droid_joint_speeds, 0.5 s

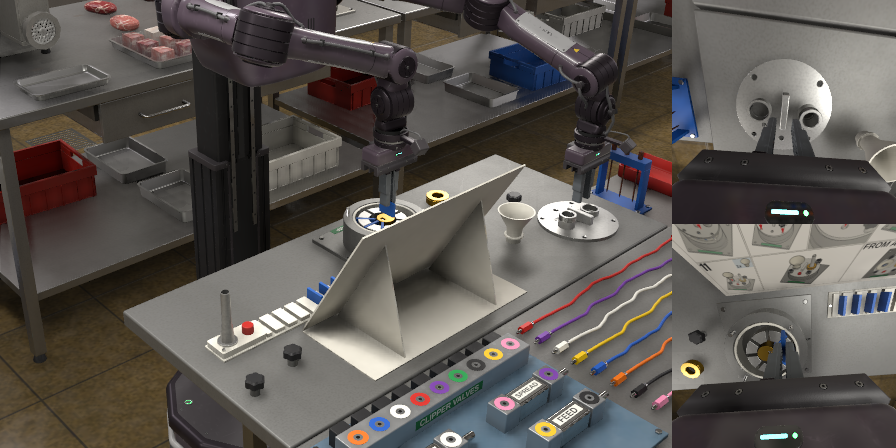R joints 96 10 -110 96 -71 3 -4, 425 8 145, 0 0 -100, 0 -100 0, 5. L joints 80 38 -108 36 -69 14 -87, 589 451 70, 0 0 -100, 3 -100 0, 21. Torso joints 847. Base. Camera 1596 -1192 1013, -65 59 -49, 67 75 1

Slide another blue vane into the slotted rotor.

[-0.13, -0.22, -0.06, -0.22, 0.07, -0.06, 0.03, 1.00, -0.01, -0.01, 0.00, -0.01, 0.01, 0.00, 0.00, 0.81, 0.003, 0.000, 0.000, 0.000]
